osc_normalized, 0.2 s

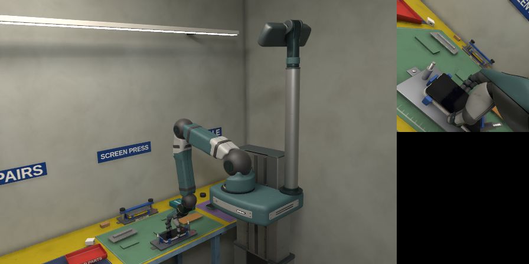R 102 -428 42, 3 -2 -100, 2 -100 2, 62, tips 15 6 124, 21 83 126, 4 83 125. Base. Camera 970 868 871, -62 -76 -19, -77 64 -4

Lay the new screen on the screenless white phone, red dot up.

[-0.001, -0.002, -0.005, 0.000, 0.000, 0.000, 0.01, 0.001, -0.009, 0.000, 0.000, 0.000, 0.000, 0.000, 0.006, 0.001, 0.000, 0.000, 0.000]
